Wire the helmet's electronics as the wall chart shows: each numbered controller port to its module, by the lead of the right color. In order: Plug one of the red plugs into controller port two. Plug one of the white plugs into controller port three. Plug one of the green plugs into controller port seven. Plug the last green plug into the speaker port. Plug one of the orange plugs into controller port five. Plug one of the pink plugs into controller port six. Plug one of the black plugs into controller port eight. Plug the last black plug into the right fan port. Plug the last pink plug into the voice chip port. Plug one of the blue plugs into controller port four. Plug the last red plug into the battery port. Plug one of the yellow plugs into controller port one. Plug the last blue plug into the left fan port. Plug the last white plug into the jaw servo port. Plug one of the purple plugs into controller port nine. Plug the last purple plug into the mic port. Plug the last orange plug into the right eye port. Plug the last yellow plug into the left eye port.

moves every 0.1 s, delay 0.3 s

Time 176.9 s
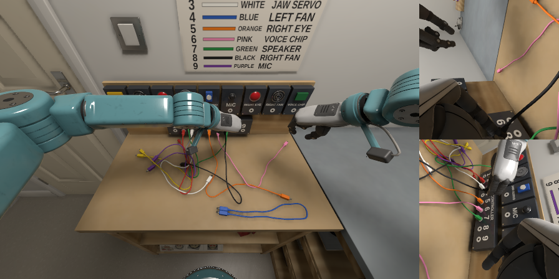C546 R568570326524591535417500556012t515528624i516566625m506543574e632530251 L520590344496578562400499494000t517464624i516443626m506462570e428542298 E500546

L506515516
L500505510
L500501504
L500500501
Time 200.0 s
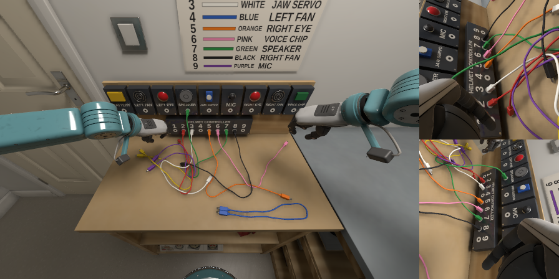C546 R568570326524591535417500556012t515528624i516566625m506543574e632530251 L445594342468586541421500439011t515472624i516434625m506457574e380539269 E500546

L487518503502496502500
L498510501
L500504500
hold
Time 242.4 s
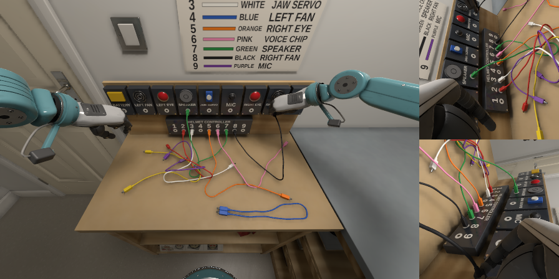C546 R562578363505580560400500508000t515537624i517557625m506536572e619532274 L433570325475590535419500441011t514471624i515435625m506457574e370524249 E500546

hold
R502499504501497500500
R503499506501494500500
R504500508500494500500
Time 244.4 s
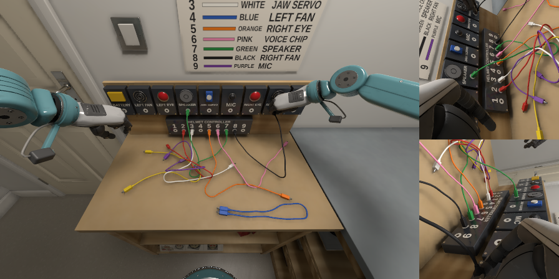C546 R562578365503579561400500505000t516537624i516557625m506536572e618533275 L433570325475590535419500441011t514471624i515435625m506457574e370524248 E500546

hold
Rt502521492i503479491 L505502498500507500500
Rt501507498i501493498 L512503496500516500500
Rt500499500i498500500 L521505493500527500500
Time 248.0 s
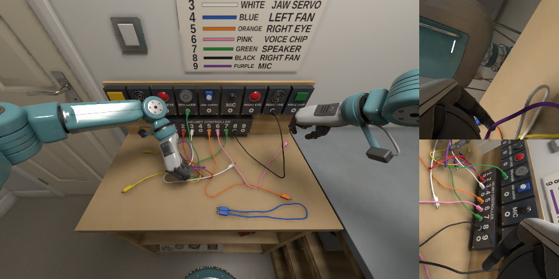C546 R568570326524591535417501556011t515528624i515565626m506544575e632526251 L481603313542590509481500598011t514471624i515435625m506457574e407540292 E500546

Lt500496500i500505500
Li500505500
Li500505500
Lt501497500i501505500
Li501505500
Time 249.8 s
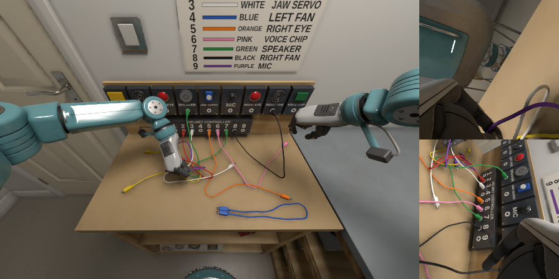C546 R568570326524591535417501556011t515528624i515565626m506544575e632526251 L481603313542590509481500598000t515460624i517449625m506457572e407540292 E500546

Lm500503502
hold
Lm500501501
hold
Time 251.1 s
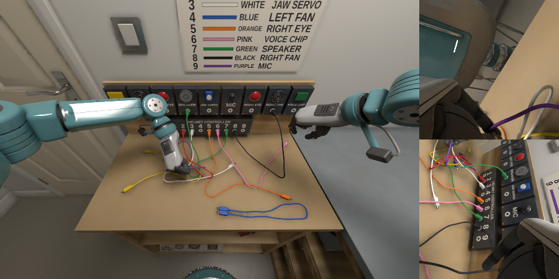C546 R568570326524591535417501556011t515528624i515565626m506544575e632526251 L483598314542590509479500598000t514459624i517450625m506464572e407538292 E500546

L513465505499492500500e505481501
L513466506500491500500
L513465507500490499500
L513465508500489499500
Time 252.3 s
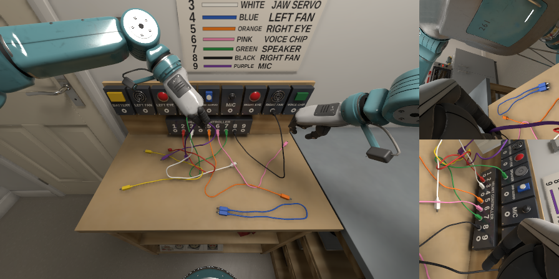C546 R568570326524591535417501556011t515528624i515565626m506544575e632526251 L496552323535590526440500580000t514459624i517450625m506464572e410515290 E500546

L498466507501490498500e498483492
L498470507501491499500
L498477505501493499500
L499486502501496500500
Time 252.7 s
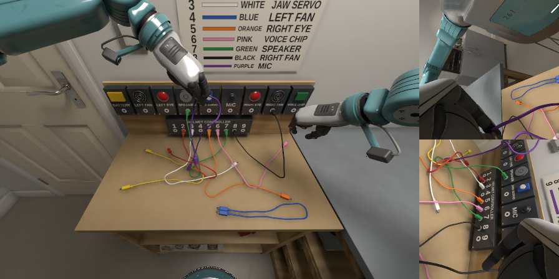C546 R568570326524591535417501556011t515528624i515565626m506544575e632526251 L495539326532589532429500570000t514459624i517450625m506464572e410508287 E500546

L500494501500498500500
L500498501500499500500
hold
L500500500
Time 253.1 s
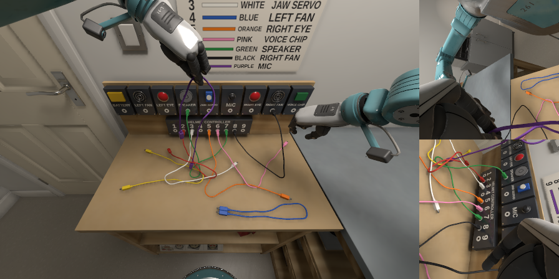C546 R568570326524591535417501556011t515528624i515565626m506544575e632526251 L494531328530588536423500564000t514459624i517450625m506464572e410505286 E500546

hold
hold
hold
hold
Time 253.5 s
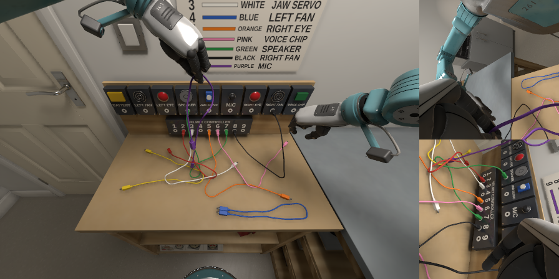C546 R568570326524591535417501556011t515528624i515565626m506544575e632526251 L494530328530588536423500563000t514459624i517450625m506464572e410505286 E500546

hold
hold
hold
hold
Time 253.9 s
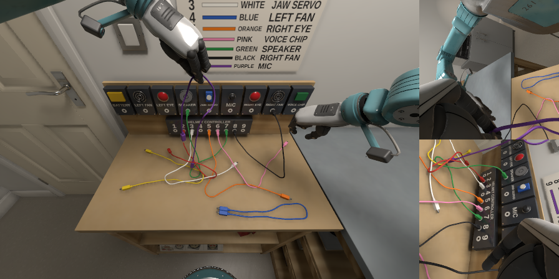C546 R568570326524591535417501556011t515528624i515565626m506544575e632526251 L494530328530588536423500563000t514459624i517450625m506464572e410505286 E500546

hold
hold
hold
hold
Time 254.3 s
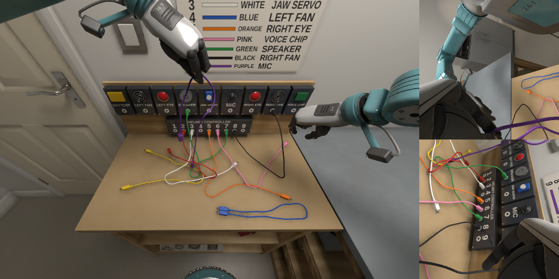C546 R568570326524591535417501556011t515528624i515565626m506544575e632526251 L494530328530588536423500563000t514459624i517450625m506464572e410505286 E500546

hold
hold
hold
hold
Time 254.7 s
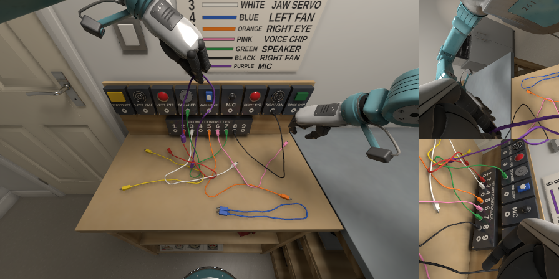C546 R568570326524591535417501556011t515528624i515565626m506544575e632526251 L494530328530588536423500563000t514459624i517450625m506464572e410505286 E500546

hold
hold
hold
hold
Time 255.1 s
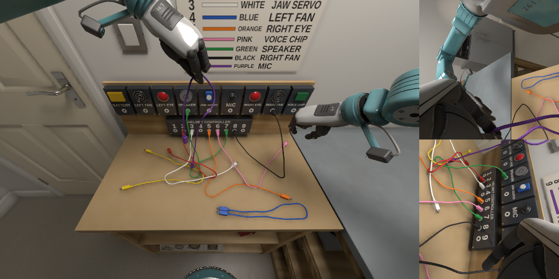C546 R568570326524591535417501556011t515528624i515565626m506544575e632526251 L494530328530588536423500563000t514459624i517450625m506464572e410505286 E500546

hold
hold
hold
hold
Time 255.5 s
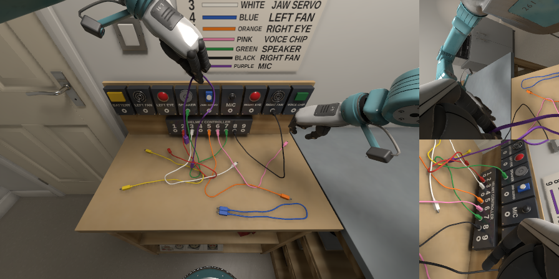C546 R568570326524591535417501556011t515528624i515565626m506544575e632526251 L494530328530588536423500563000t514459624i517450625m506464572e410505286 E500546

hold
hold
hold
L499495500500499500500
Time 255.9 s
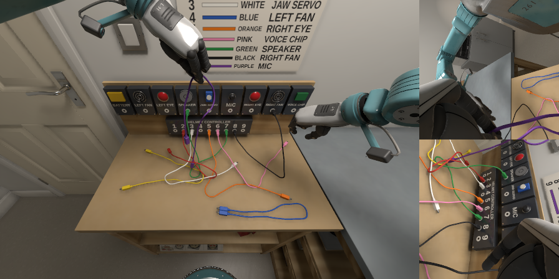C546 R568570326524591535417501556011t515528624i515565626m506544575e632526251 L494530328530588536423500563000t514459624i517450625m506464572e410505286 E500546

L498489500500498500500
L497480499501497499500
L496473499502496498500
L495469499502495499500e500484491
L495469500502495499500e501483490
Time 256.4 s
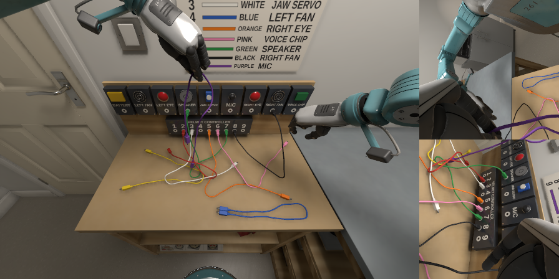C546 R568570326524591535417501556011t515528624i515565626m506544575e632526251 L493527328529588537421500562000t514459624i517450625m506464572e410503285 E500546

L495469499502495499500e502487493
L495470500501495499500e502494496
L495471500501495499500
L496475499502495499500
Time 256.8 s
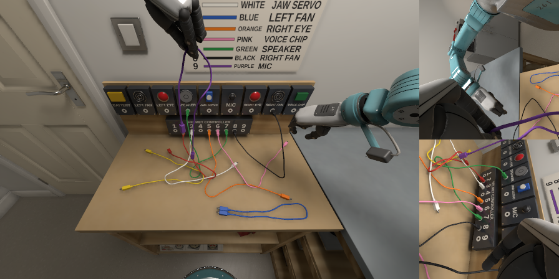C546 R568570326524591535417501556011t515528624i515565626m506544575e632526251 L491514328528587542417500556000t514459624i517450625m506464572e410497282 E500546

L497481499
L498488500501498499500
hold
L500499500
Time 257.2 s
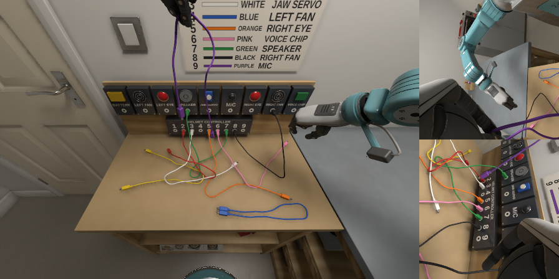C546 R568570326524591535417501556011t515528624i515565626m506544575e632526251 L489503327526585546413500550000t514459624i517450625m506464572e411494280 E500546

hold
hold
hold
hold
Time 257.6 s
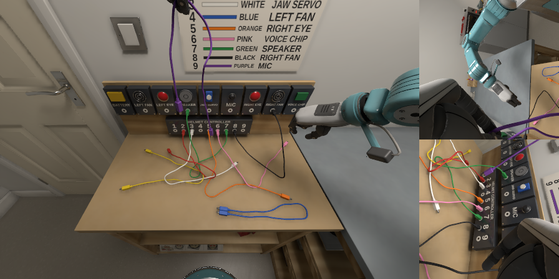C546 R568570326524591535417501556011t515528624i515565626m506544575e632526251 L489500328526585546413500549000t514459624i517450625m506464572e411493280 E500546

hold
hold
hold
hold
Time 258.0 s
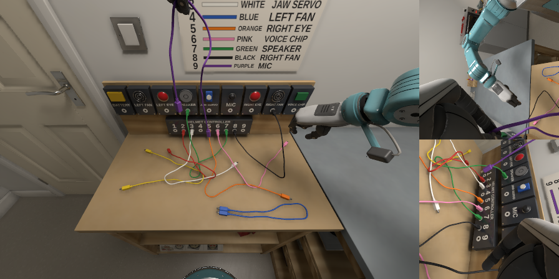C546 R568570326524591535417501556011t515528624i515565626m506544575e632526251 L489500328526585546413500549000t514459624i517450625m506464572e411493280 E500546

hold
hold
hold
hold
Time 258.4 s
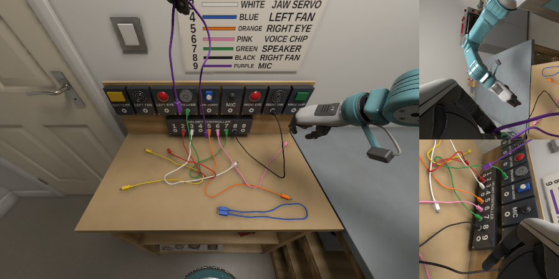C546 R568570326524591535417501556011t515528624i515565626m506544575e632526251 L489500328526585546413500549000t514459624i517450625m506464572e411493280 E500546

hold
hold
hold
hold
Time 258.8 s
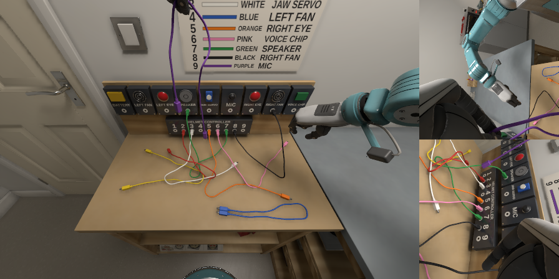C546 R568570326524591535417501556011t515528624i515565626m506544575e632526251 L489500328526585546413500549000t514459624i517450625m506464572e411493280 E500546

hold
hold
hold
hold
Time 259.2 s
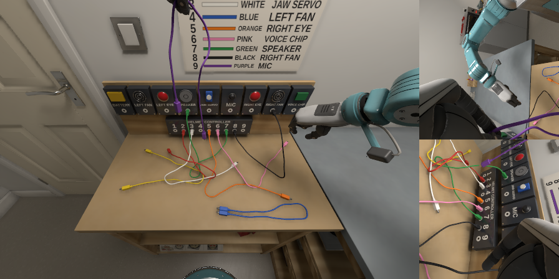C546 R568570326524591535417501556011t515528624i515565626m506544575e632526251 L489500328526585546413500549000t514459624i517450625m506464572e411493280 E500546

hold
hold
hold
hold
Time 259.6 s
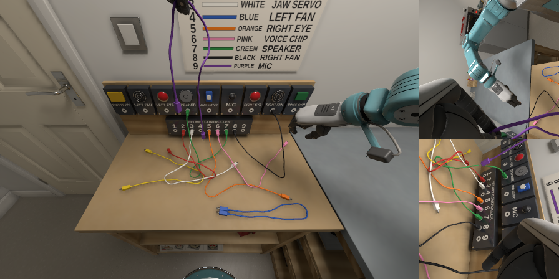C546 R568570326524591535417501556011t515528624i515565626m506544575e632526251 L489500328526585546413500549000t514459624i517450625m506464572e411493280 E500546

hold
hold
hold
L499502494499500501500
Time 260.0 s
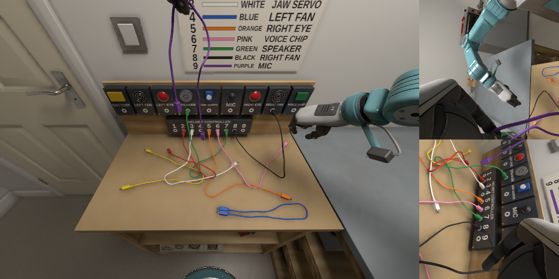C546 R568570326524591535417501556011t515528624i515565626m506544575e632526251 L489500328526585546413500549000t514459624i517450625m506464572e411493280 E500546

L498504487
L496508476499499501500
L494511468498498501500e477500486
L493513465497499501500e476501484
L494515464497499501500e478502485
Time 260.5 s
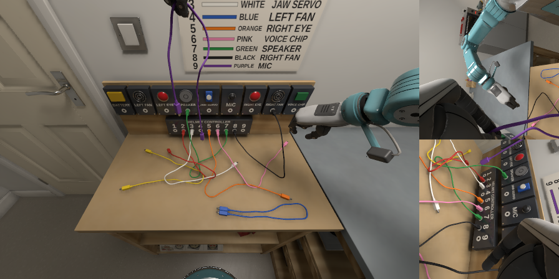C546 R568570326524591535417500556011t515528624i515565626m506544575e632526251 L489502324525585545413500549000t514459624i517450625m506464572e407494278 E500546

L494519466497499501500
L494521469497498501500
L493526473497498501500
L493531478497498502500e483509490
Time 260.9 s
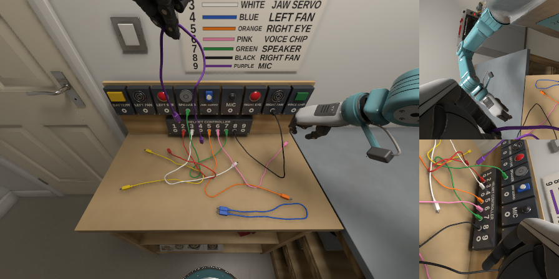C546 R568570326524591535417500556011t515528624i515565626m506544575e632526251 L486508309523587543411500546000t514459624i517450625m505464572e397495271 E500546

L493534483497498502500e484510491
L493535487497498501500e486512493
L491537491497498501500e487515495
L488536493497498501500e485516493
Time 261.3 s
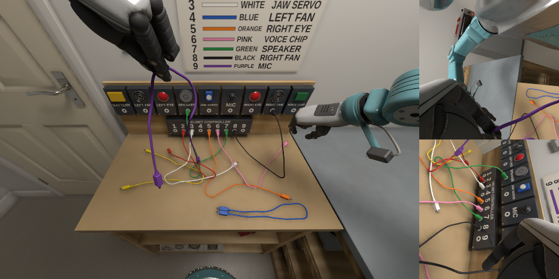C546 R568570326524591535417500556011t515528624i515565626m506544575e632526251 L483520298519589541410499543000t514459624i517450625m505464572e390499267 E500546

L485535494497497501500t503486495e485516491
L483535495497497501500
L481533496496497502500
L479532497496497502500
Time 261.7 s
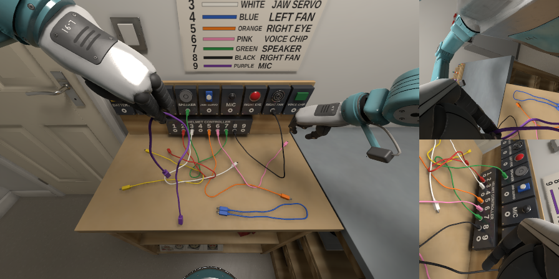C546 R568570326524591535417500556011t515528624i515565626m506544575e632526251 L478538293516591538408500540000t513458624i517450625m505464572e383506263 E500546

L478532498497496502500
L477532498497496501500
L476532498497496501500e486518481
L476531499497496501500
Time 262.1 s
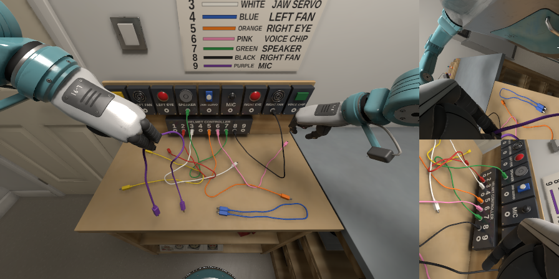C546 R568570326524591535417500556011t515528624i515565626m506544575e632526251 L470550292513593534407500536000t513459624i517450625m505464572e376515258 E500546

L476530499497496502500
L476531499497496502500
L476531498498496501500
L475530498498496501500
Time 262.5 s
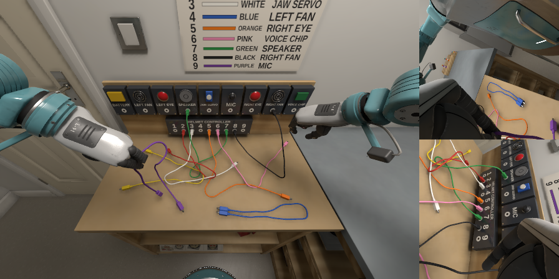C546 R568570326524591535417500556011t515528624i515565626m506544575e632526251 L460564291510595531405501530000t513459624i517450625m505464572e371523250 E500546

L475530499497496501500
L475530500497495501500
L475530500497495501500
L475530499497496501500
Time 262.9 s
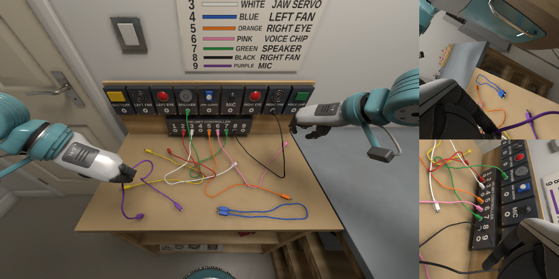C546 R568570326524591535417500556011t515528624i515565626m506544575e632526251 L449577290507596528403500524000t513459624i517450625m505464572e367531240 E500546

L474530500497496501500
L475530500497495501500
L475530500497495501500
L475530500497496501500
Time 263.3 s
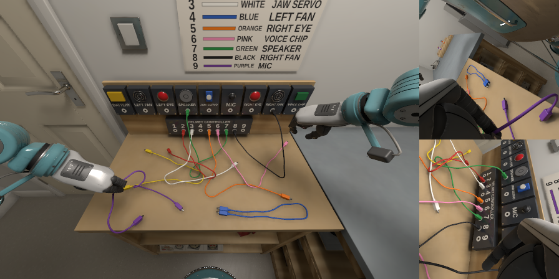C546 R568570326524591535417500556011t515528624i515565626m506544575e632526251 L438590290505597524402501518000t513459624i517450625m505464572e365536232 E500546

L476528501497496501500
L479525501497496501500
L484518500498497501500
L490511500499498501500
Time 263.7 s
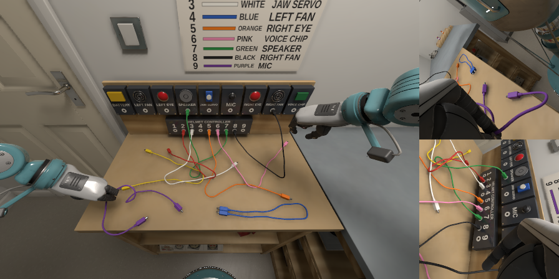C546 R568570326524591535417500556011t515528624i515565626m506544575e632526251 L426605290503598519401501511000t513459624i517450625m505464572e365538228 E500546

L496505500
hold
L500500500
hold
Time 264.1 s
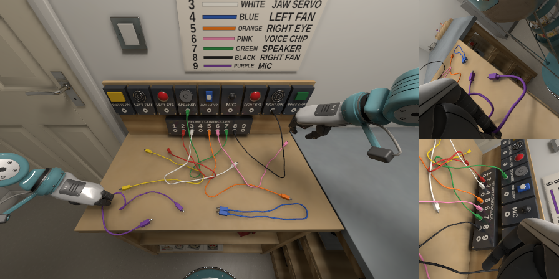C546 R568570326524591535417500556011t515528624i515565626m506544575e632526251 L421610290501599517400500507000t513459624i517450625m505464572e365538228 E500546

hold
hold
hold
hold
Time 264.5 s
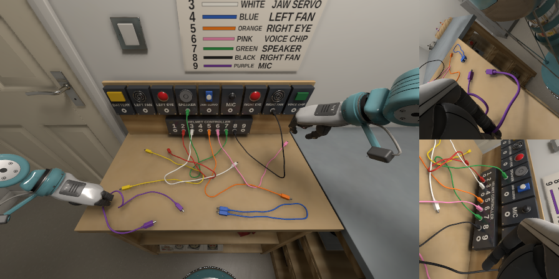C546 R568570326524591535417501556011t515528624i515565626m506544575e632526251 L421610290501599517400500507000t513459624i517450625m505464572e365538228 E500546

hold
hold
hold
hold
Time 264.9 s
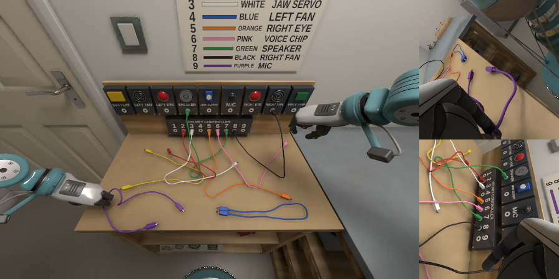C546 R568570326524591535417501556011t515528624i515565626m506544575e632526251 L421610290501599517400500507000t513459624i517450625m505464572e365538228 E500546

hold
hold
L498500503500505500500
L495500508500510500500
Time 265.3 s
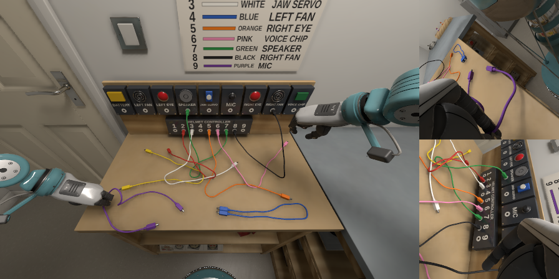C546 R568570326524591535417501556011t515528624i515565626m506544575e632526251 L421610290501599517400500507000t513459624i517450625m505464572e365538228 E500546

L490501513500518500500
L487501517500524500500e505493535
L487501518500525500500e508492539
L488500517500523500500
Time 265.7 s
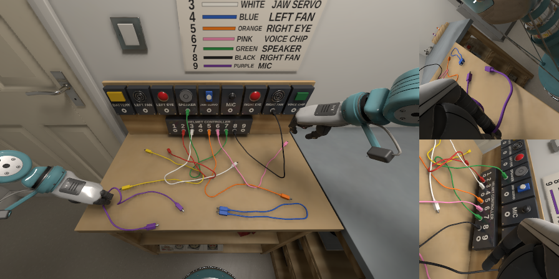C546 R568570326524591535417501556011t515528624i515565626m506544575e632526251 L419610293504599517402500522000t513458624i517450625m505464572e366538234 E500546

L491501512500517500500
L495500508500511500500
L497500504500505501500
L499500501
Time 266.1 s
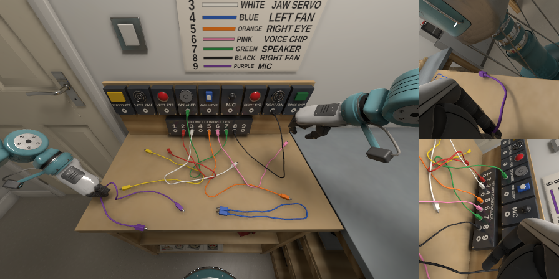C546 R568570326524591535417501556011t515528624i515565626m506544575e632526251 L414611299510598514415501552000t513458624i517450625m505464572e369535247 E500546

hold
hold
hold
hold
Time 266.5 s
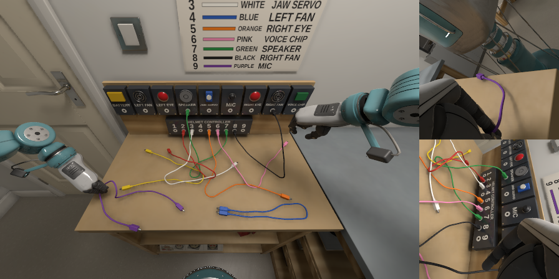C546 R568570326524591535417501556011t515528624i515565626m506544575e632526251 L413611300510599514417500556000t513458624i517450625m505464572e369535249 E500546

L501500505
L501500512
L502501520
L503501526
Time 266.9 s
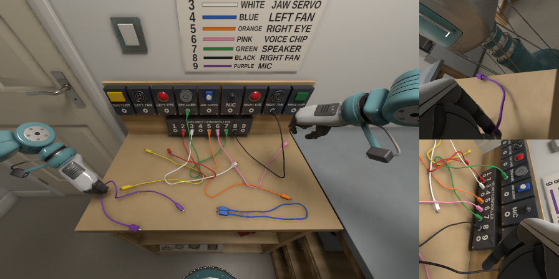C546 R568570326524591535417501556011t515528624i515565626m506544575e632526251 L413611300510599514417500556000t513458624i517450625m505464572e370535250 E500546

L503501530
L503501531e516499529
L503500529
L503500526
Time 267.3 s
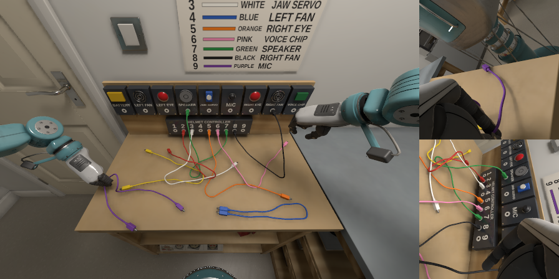C546 R568570326524591535417501556011t515528624i515565626m506544575e632526251 L414611310510599514417500556000t513458624i517450625m505464572e374536260 E500546

L502501518
L501500512
hold
L500500502
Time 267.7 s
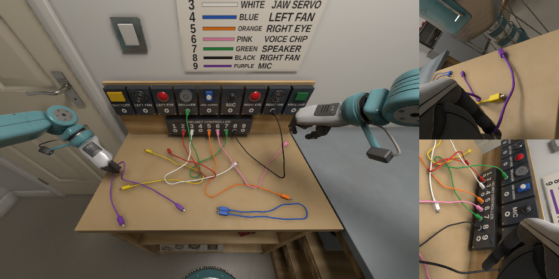C546 R568570326524591535417501556011t515528624i515565626m506544575e632526251 L416611322510599514417501556000t513458624i517450625m505464572e380536269 E500546

hold
hold
hold
hold
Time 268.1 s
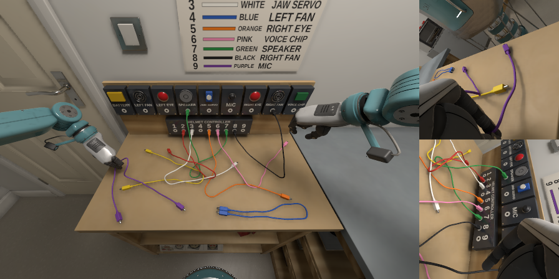C546 R568570326524591535417501556011t515528624i515565626m506544575e632526251 L416611324510599514417500556000t513458624i517450625m505464572e381536270 E500546

hold
hold
Lt503505501i499490501m500492502
Lt503513500i497481500
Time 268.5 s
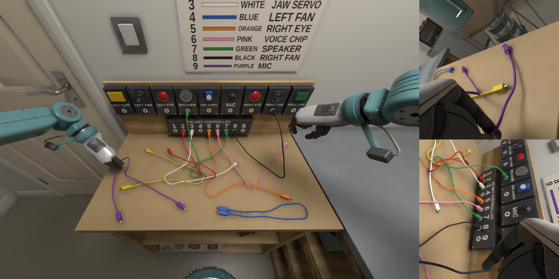C546 R568570326524591535417501556011t515528624i515565626m506544575e632526251 L416611324510599514417500556000t513458624i517450625m505464572e381536270 E500546

Lt503517500i498480500m501494502
Lt500518500i499483499
Lt499517500i500485500
hold
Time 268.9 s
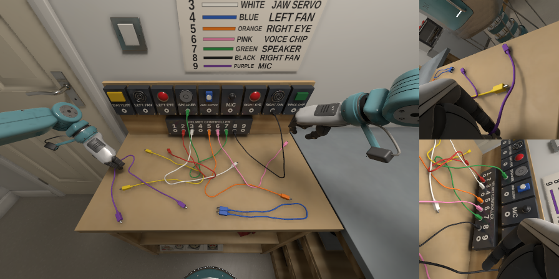C546 R568570326524591535417501556011t515528624i515565626m506544575e632526251 L416611324510599514417500556008t516469624i515435625m506457574e381536270 E500546

Li500495500
hold
hold
hold
